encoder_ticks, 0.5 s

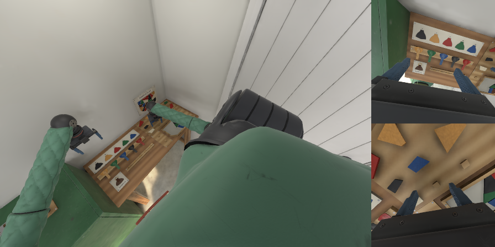R joints 11 32 -11 85 33 -91 35, 698 -481 40, -1 0 -100, -46 -89 0, 78. L joints 44 15 -54 92 44 -106 55, 763 -36 262, 0 0 -100, 0 -100 0, 110. Torso joints 945. Base. Camera 106 -66 930, 34 -50 -80, -83 -57 1
2171,2409,1918,3019,2420,1016,2446,78,2549,2217,1434,3091,2548,841,2675,110,945,0,0,2048

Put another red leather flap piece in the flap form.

2350,2377,1754,2857,2452,1066,2064,78,2548,2218,1434,3094,2548,840,2677,110,945,0,0,2048
